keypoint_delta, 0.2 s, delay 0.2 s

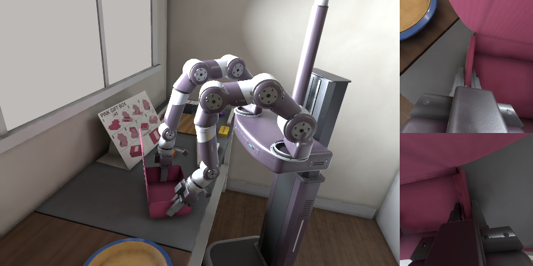R -122 701 973, -8 100 -4, -26 2 97, 27. L -68 698 754, -62 76 -17, -25 2 97, 14. Base. Camera 1529, 3 44 90, 100 -7 0

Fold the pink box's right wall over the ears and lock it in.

R536499517421475472422479463 L501505500499497492497496501 B500500500
